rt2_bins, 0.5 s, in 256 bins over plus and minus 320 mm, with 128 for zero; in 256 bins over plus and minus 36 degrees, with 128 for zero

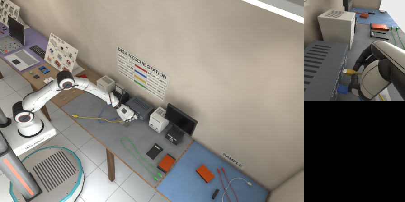R 773 -313 34, 49 -2 -87, -3 -100 1, 0, tips 23 52 154, 26 83 157, 9 64 89, -14 61 79, -31 59 72. Base. Camera -63 -1170 1550, 53 43 -73, 71 -69 11

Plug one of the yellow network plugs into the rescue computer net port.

0 129 128 129 128 128 128 255 128 128 128 128 128 128 128 128 128 128 128 128 128 128 128 128 128 128
